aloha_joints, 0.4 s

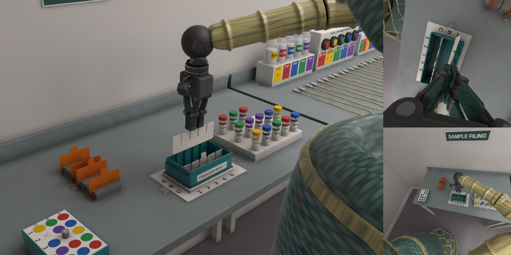R joints 123 32 64 107 -65 -76 -38, 690 -53 165, 0 1 -100, 97 23 1, 1. Torso joints 558. Base. Camera -213 491 669, 77 -46 -44, -50 -87 3
[2.153, 0.553, 1.116, 1.862, -1.129, -1.324, -0.657, 0.01, 0.558, 0.000, 0.000, 0.000]

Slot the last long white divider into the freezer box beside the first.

[2.144, 0.563, 1.101, 1.877, -1.142, -1.311, -0.656, 0.00, 0.557, 0.000, 0.000, 0.000]
